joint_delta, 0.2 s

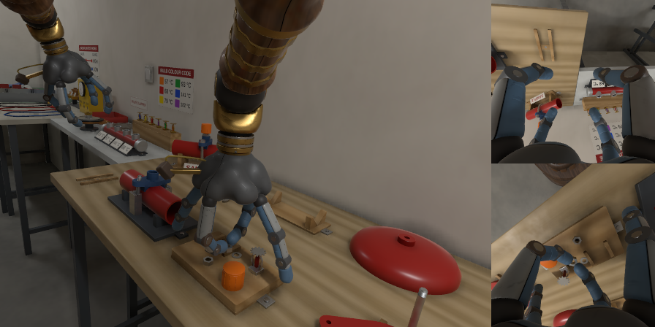R joints 61 54 -124 94 47 -66 41, 522 -252 938, 0 0 -100, 98 22 0, 10, tips 0 -14 163, 121 0 175, 0 16 162, -119 0 176. L joints -63 49 127 123 -16 -75 -120, 500 405 1087, 39 15 -91, -70 69 -19, 110, tips 0 65 179, 64 0 179, 0 -65 179, -65 0 178. Torso joints 719. Base. Camera 199 -593 1238, 69 67 -29, 71 -69 9

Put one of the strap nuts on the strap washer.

R500500500500500500500490t500505496i498500501m500491494r503500501 L500500500500500500500501t500500500i500500500m500500500r500500500 B500500500
